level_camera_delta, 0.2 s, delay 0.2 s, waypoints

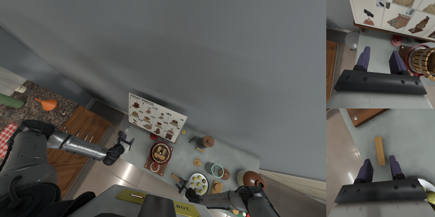R 128 973 -225, -45 81 38, 64 0 77, 44. L -238 782 75, 25 77 59, 92 0 -40, 50. Base. Head 11 69. Camera 1023, 0 93 36, 100 0 0

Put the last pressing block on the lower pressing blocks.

R496526504500502500500 L500500500 B500500500
